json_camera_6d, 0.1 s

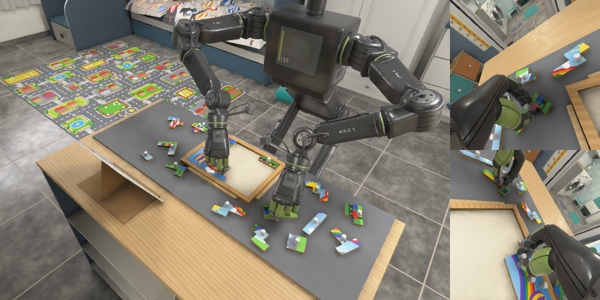R -10 57 1003, -3 75 66, 3 66 -75, 5, tips 15 37 125, 24 56 125, 6 58 125, -10 40 64, -21 39 57. L 154 176 876, -3 76 65, 40 -58 71, 16, tips 15 -31 124, 24 -62 125, 6 -62 125, -10 -40 66, -21 -39 60. Base. Camera 732, 3 -76 -65
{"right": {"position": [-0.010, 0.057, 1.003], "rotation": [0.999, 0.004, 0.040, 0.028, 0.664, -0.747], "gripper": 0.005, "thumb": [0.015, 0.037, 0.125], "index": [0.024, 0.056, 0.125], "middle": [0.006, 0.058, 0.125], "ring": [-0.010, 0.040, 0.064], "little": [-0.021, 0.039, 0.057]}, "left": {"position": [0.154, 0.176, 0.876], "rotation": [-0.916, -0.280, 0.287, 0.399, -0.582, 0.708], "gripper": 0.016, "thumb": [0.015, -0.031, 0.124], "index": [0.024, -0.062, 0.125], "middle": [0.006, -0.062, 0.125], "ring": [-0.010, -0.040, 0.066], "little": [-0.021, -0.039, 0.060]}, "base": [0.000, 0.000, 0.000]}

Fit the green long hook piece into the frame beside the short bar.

{"right": {"position": [-0.011, 0.057, 1.004], "rotation": [0.999, 0.004, 0.040, 0.027, 0.665, -0.747], "gripper": 0.010, "thumb": [0.015, 0.034, 0.125], "index": [0.024, 0.060, 0.125], "middle": [0.006, 0.061, 0.125], "ring": [-0.010, 0.040, 0.064], "little": [-0.021, 0.039, 0.057]}, "left": {"position": [0.153, 0.176, 0.876], "rotation": [-0.916, -0.280, 0.287, 0.399, -0.583, 0.708], "gripper": 0.008, "thumb": [0.015, -0.035, 0.124], "index": [0.024, -0.057, 0.125], "middle": [0.006, -0.057, 0.125], "ring": [-0.010, -0.040, 0.066], "little": [-0.021, -0.039, 0.059]}, "base": [0.000, 0.000, 0.000]}
